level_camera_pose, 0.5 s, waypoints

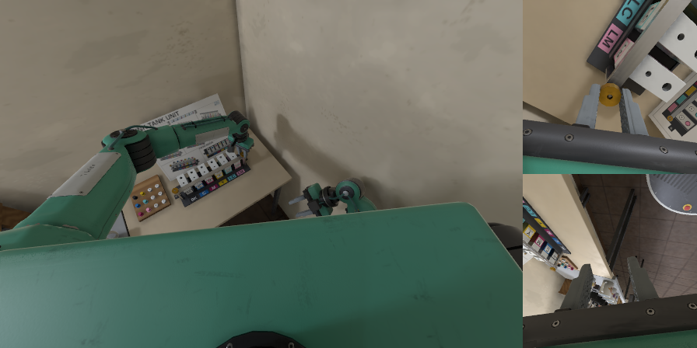R 131 642 210, -67 74 -3, 48 41 -77, 44. L -93 712 517, -1 100 0, -86 0 52, 25. Base. Head -6 61. Camera 827, 0 87 49, 100 0 0
R533661303433574497548541423044 L477678379499600500414500552025 B500500500 E500500

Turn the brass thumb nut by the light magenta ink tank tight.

R533660303433574497549541423044 L477678379499600500407500536040 B500500499 E505500
